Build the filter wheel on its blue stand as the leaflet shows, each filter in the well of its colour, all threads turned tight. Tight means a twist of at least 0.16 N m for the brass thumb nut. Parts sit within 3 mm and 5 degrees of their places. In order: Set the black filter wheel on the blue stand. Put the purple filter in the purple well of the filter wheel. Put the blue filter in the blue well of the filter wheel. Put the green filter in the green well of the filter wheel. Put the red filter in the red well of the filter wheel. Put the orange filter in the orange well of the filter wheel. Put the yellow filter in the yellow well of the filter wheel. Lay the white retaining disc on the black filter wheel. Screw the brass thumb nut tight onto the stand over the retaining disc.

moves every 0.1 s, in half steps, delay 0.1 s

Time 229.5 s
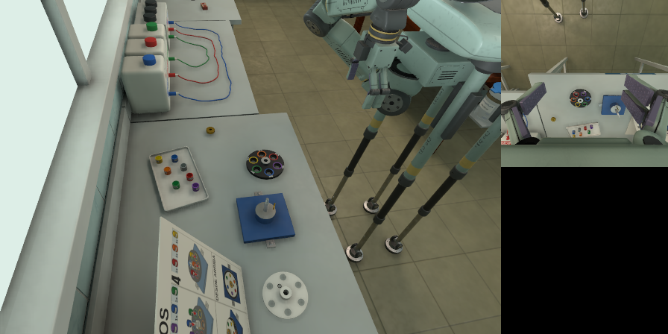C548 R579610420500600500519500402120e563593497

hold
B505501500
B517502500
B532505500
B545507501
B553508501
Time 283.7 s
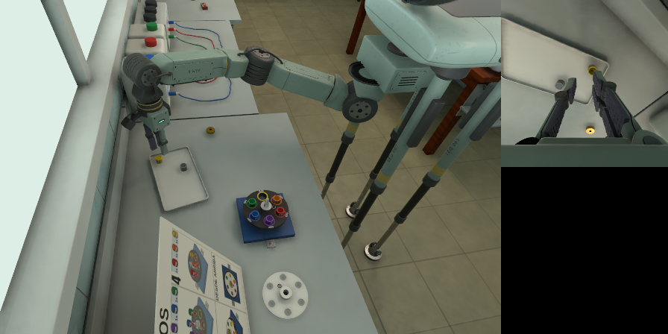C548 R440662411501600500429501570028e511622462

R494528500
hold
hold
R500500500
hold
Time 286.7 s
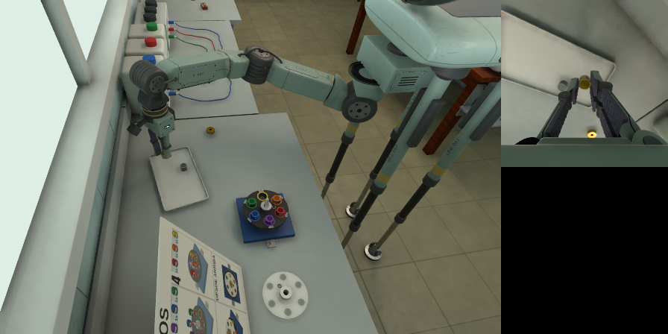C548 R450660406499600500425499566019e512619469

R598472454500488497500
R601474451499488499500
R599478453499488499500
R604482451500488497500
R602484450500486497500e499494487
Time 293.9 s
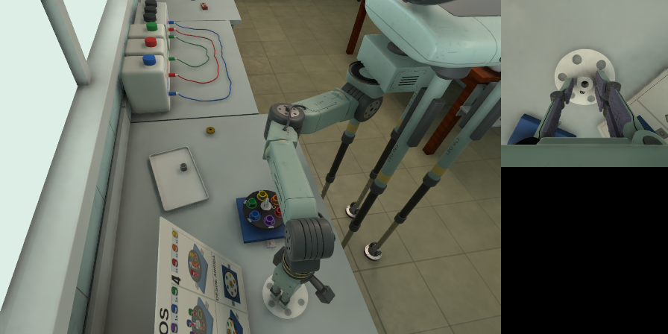C548 R532674312500600500430500428038e530626401

hold
R500500500500500500484
hold
hold
hold
hold
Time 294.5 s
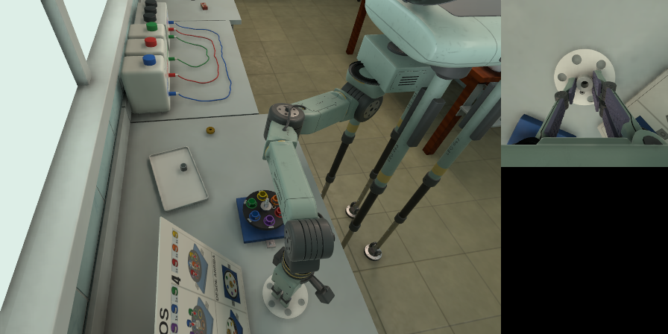C548 R532674312500600500430500428027e530626401

hold
R500492500500500500493
R500478500500502500504
R497456514500516500500
R493436535500538500500
R487428555500560500500e476468546
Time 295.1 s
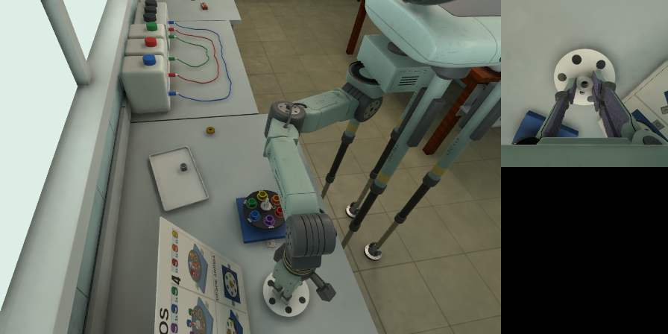C548 R532667314500600500424500435026e529622404

R485434568500574500500
R484448575501580499500
R484456578501582499500
R482462576501584499500
R484466575501584499500
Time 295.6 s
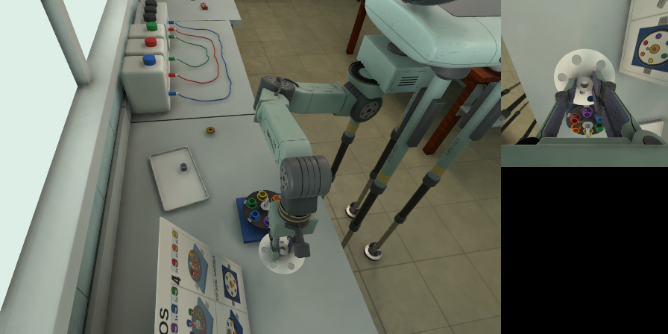C548 R528653331500600499400500493026e522615419

R484472572501582499500
R484474575501584499500
R484480575501582499500
R482486573501580499500
R485498565501570499500
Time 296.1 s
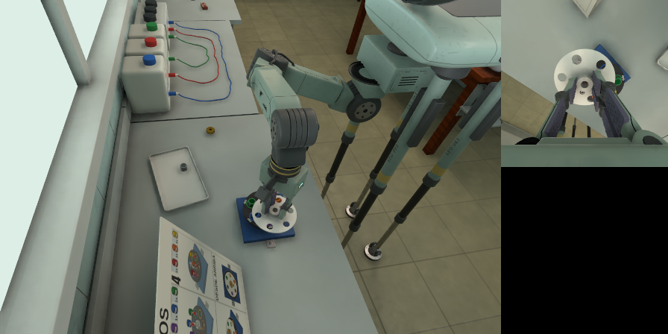C548 R523645354500600499430500571026e518605443

R488510554501560499500
R493518535501540499500
R497522514500518500500
R499518501
hold
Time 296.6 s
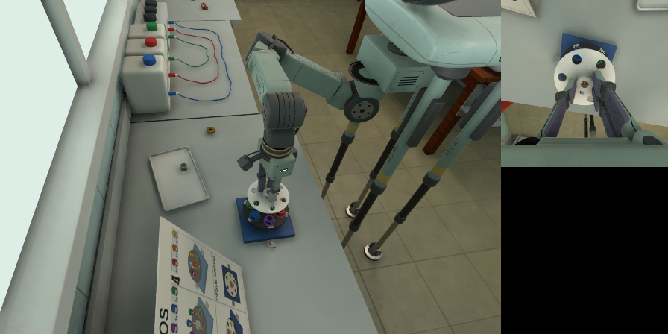C548 R521648363500600500463500593026e517604452

R500502500
hold
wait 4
R500506500e496510499
R499512501
R499524501
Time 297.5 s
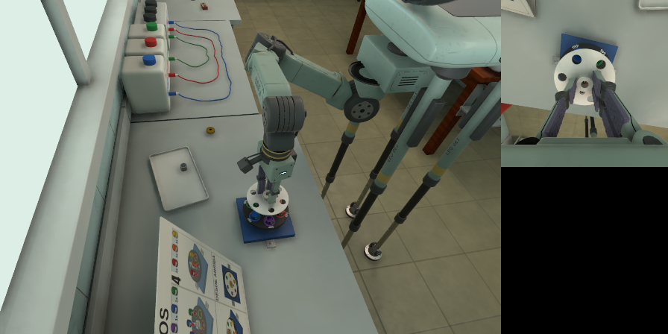C548 R521650363500600500462500593026e516606452

R500532500500502500500
R500532500
R501528501
R500520500
R500512500
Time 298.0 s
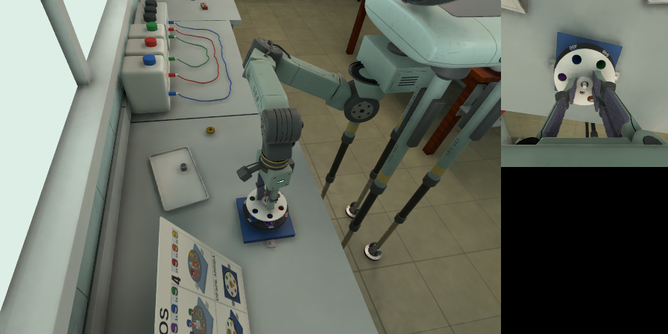C548 R521657364500600500463500593026e515609453

R500504500
hold
hold
R500502500500500500511
hold
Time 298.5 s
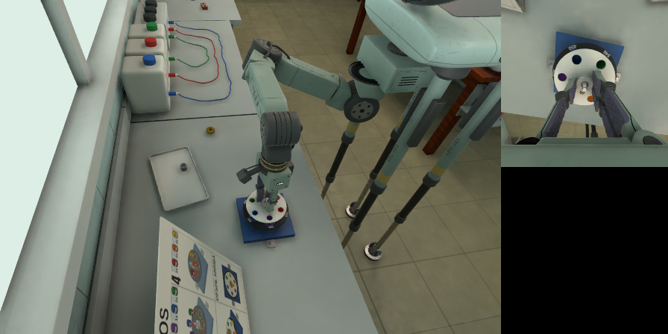C548 R521658364500600500463500593027e515609453

hold
hold
R500492500
R500478500
R496456507500496500500
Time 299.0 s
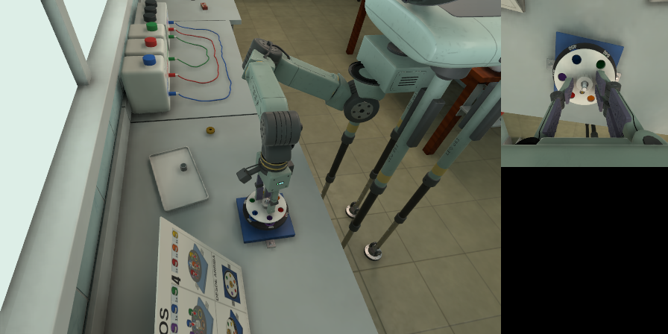C548 R521657364500600500463500593038e515609453

R490436518500492500500
R478432541500484500500
R466450568501474501500
R454470587501466499500
R451486593501464499500
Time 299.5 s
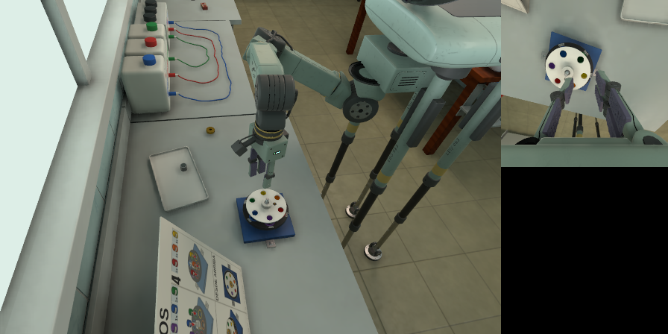C548 R515643375499600500449500586038e517605460

R451498590500464500500e498530575
R450504592501462501500e502532576
R451510593503462500500e516510579
R453514592501464499500e522506577
R451518590500464500500e525506574
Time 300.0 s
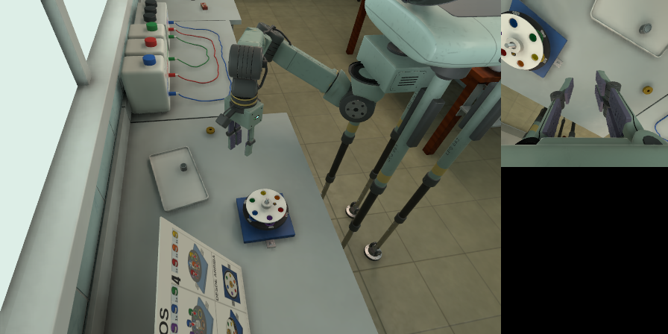C548 R502643401500600500422500563038e518610483

R450522592500464500500e529506572
R451524593501462501500e528514568
R451528593501462501500e532508564
R451532590501464499500e531512557
R453536592501464499500e532512553
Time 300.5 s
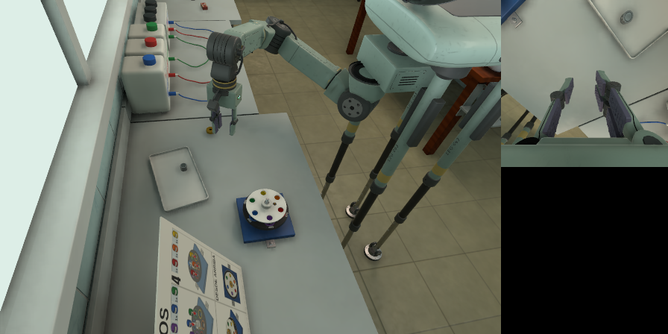C548 R487651428500600500404501529038e528614505

R453542589501464501500e532510550
R456546583501466501500e525522543
R463550570500472500500
R471556554500478500500
R483548531501486501500
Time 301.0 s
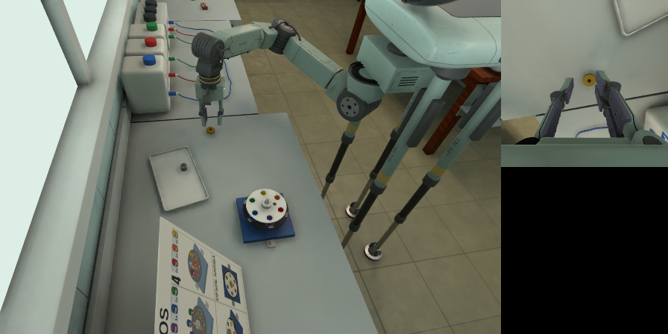C548 R477663448501600499400501503038e533619515

R493534513
R499520504
R500508500
hold
hold
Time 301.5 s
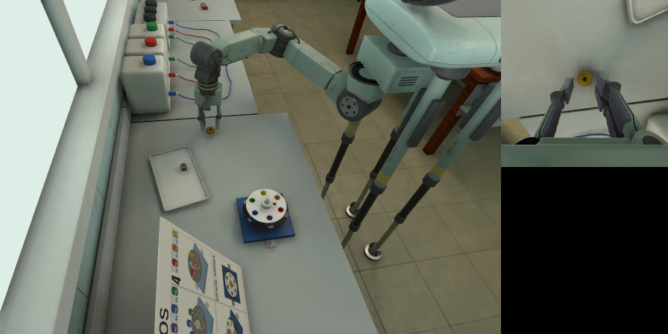C548 R475669451500600500400500499038e534624517

hold
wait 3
R500506500
R500514500
R501520501
R501524501
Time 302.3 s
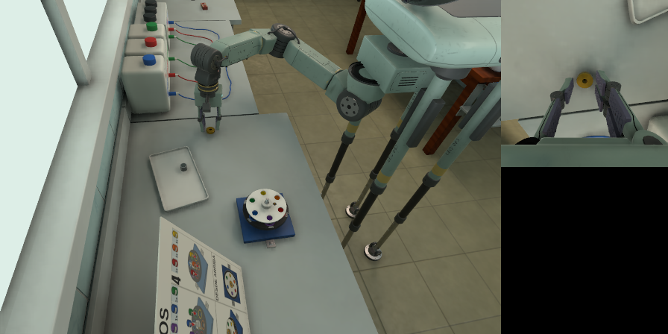C548 R475671451500600500400500499038e534625517

R500518500
R500512500
hold
hold
hold
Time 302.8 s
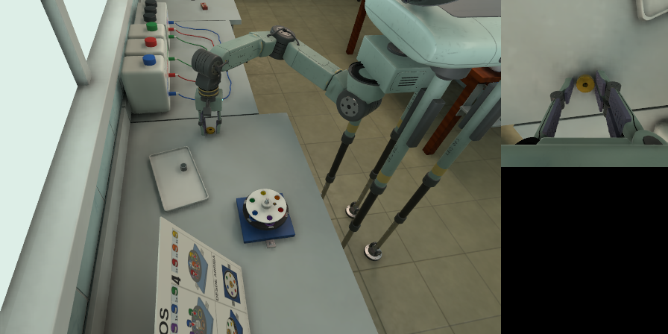C548 R475675451500600500400500499038e534627518

R499500499500500500486
hold
hold
hold
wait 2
R500492500500500500493
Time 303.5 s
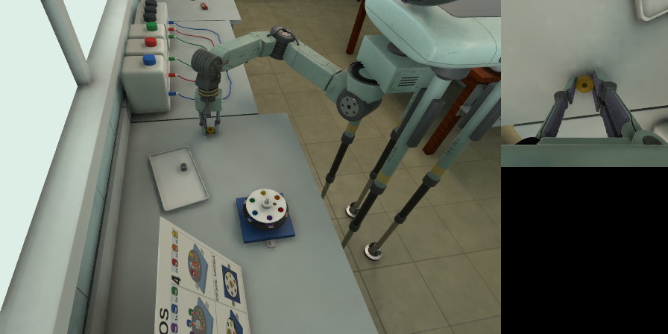C548 R475675451500600500400500499029e534627518

R501478499500498500504
R509460483500492500500
R522446459500480500500
R532446441500470500500
R537452430500466500500
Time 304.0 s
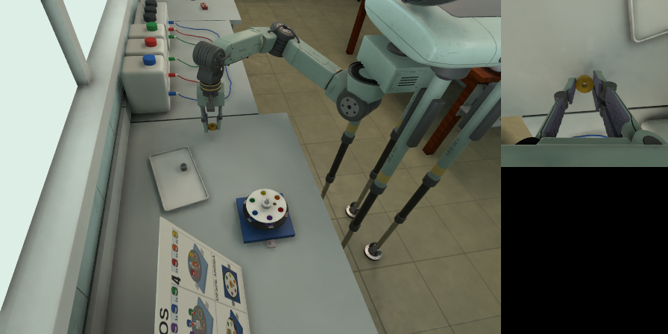C548 R478665445500600500401500488028e533623516

R540460427500464500500e486454463
R540466424500462500500e488452462
R540470424499462499500e481470457
R539474425499464499500
R537476427500464500500
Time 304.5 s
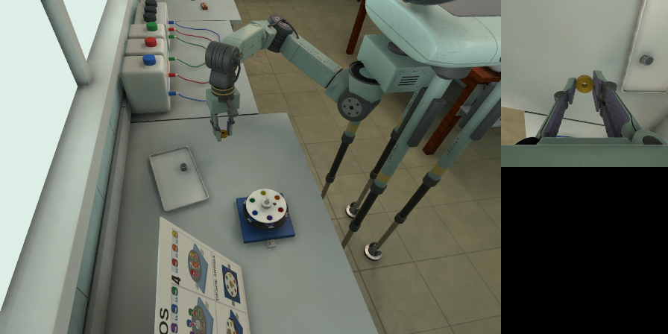C548 R489655424500600500411500455028e528613505

R540478424500464500500
R539480425499464499500
R539480428499464499500
R540482427500464500500
R539484425500464500500
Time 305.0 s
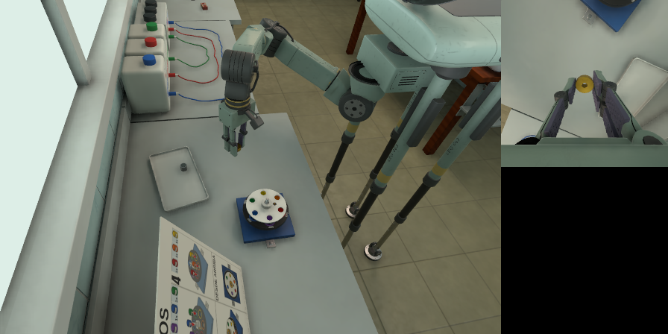C548 R501649402500600500434500425028e520609487

R539486425500464500500
R539486425500464500500
R540488424499464499500
R539490425497464500500
R537494427499464501500
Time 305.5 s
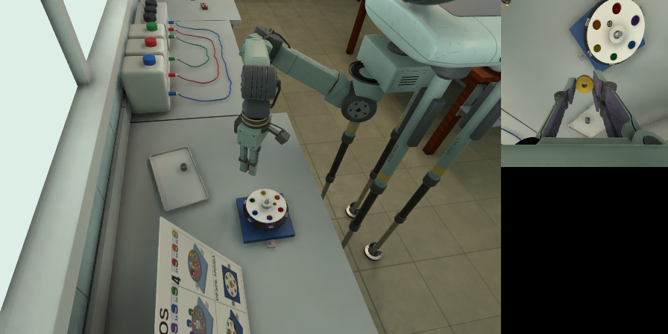C548 R512645381500600500464500407028e516608468

R539496425500464500500
R537502432500466500500
R532512444499472501500
R520518461497480500500
R509522480
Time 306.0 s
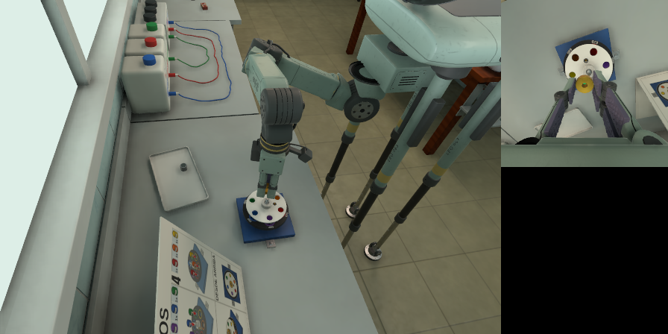C548 R520647365500600500490500400028e515609453

R501518496
R500508503500500500500
hold
R500500500
hold
hold
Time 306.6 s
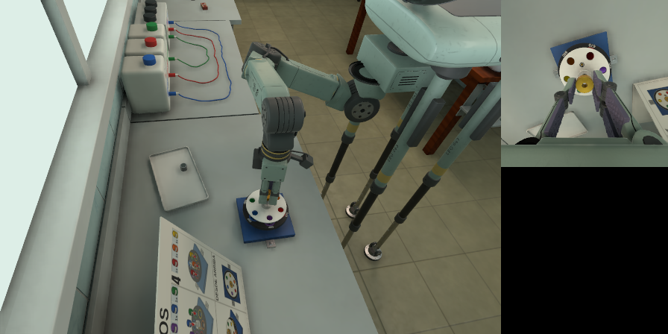C548 R521650364500600500493500400028e514611451

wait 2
R500504500
R500510500
R500518500
R500520500
R500516500
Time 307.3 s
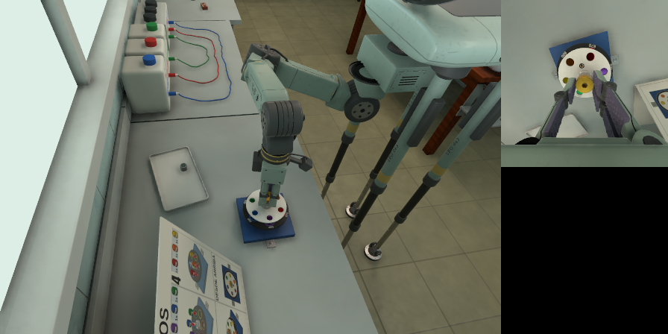C548 R521653364500600500493500400029e514612451

R500510500
R500506500
hold
hold
R500504500500506500500
R499504501500516500500
